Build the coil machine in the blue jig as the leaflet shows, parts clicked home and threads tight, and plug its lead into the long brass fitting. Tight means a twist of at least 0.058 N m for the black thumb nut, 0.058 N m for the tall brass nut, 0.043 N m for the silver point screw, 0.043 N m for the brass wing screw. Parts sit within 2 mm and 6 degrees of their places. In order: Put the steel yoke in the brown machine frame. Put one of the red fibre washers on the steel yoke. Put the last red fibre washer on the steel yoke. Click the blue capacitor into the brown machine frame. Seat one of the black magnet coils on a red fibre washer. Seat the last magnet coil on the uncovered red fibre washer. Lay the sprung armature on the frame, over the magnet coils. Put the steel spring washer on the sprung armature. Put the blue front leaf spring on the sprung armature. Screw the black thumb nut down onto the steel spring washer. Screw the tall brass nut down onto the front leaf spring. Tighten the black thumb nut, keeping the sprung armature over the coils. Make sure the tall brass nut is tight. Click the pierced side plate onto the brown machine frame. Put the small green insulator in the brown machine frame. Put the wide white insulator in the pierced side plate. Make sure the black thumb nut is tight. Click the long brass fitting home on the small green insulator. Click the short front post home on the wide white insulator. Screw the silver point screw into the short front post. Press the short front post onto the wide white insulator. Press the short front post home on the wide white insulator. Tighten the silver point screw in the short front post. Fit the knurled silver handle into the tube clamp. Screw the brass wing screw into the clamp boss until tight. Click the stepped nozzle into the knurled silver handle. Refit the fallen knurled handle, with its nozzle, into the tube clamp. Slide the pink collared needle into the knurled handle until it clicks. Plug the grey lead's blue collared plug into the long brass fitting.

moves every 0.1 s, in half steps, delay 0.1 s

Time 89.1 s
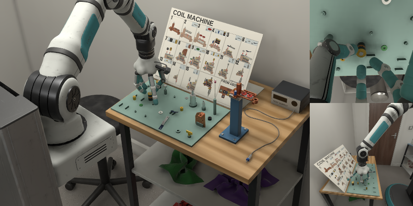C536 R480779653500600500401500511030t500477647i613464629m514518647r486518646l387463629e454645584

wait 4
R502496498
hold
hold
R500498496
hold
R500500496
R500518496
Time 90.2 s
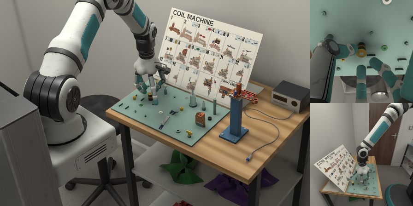C536 R480779653500600500401500511030t500477647i613464629m514518647r486518646l387463629e454645584

R500534496
R500532498
R500520498
R500508496
hold
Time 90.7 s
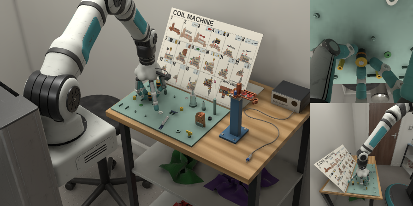C536 R480786653500600500401500511030t500477647i613464629m514518647r486518646l387463629e454650585

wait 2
Rt500503500m498497500r502498500
Rt500505500m497496500r503496500
Rt500505500m497496500
Rt500505500m497496500r503496500
Rt500505500m497496500r503496500
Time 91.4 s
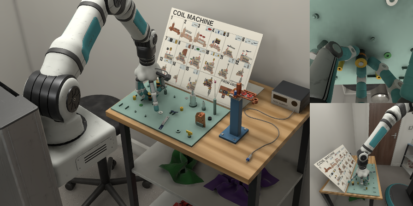C536 R480786653500600500401500511021t500482647i613464629m511515647r489515647l387463629e455650585

Rt500505500m497496500r503496500
Rt500500499m496495500r500499500
Rt500506497i499500501m496496497r503495497l501500501
Rt500516490i496501504m491489491r508488491l503501503
Rt500524485i494502505m488484486r513483487l506502506
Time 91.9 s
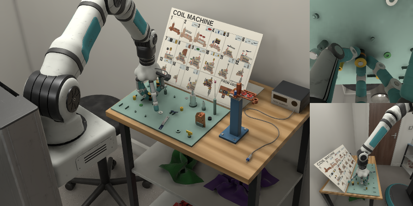C536 R480786653500600500401500511014t500485647i612464630m508511647r490512647l388463630e455650585

Rt500519488i494502505m491487490r511487490l507503507
Ri494502505l507503506
Ri494502505l507502505
Ri494502504r510486490l505502504
Ri494502504
